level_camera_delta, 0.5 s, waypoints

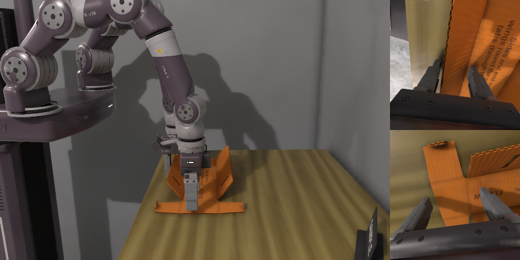R -15 391 862, 0 100 4, 5 -4 100, 94. L -58 409 1051, 0 100 0, 100 0 -5, 54. Base. Camera 424, -1 25 97, 100 3 0

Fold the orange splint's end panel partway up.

R500511501 L517503499499500500458
